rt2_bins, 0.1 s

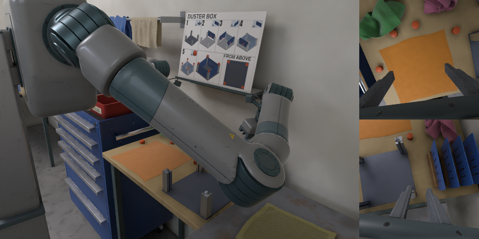R 564 -283 980, 1 36 -93, 98 -20 -6, 36. L 446 99 983, 0 0 -100, 0 -100 0, 128. Base. Camera -90 -815 1428, 54 77 -36, 82 -57 1

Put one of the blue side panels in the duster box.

0 136 136 129 131 126 139 197 128 128 128 128 128 128 0 128 128 128
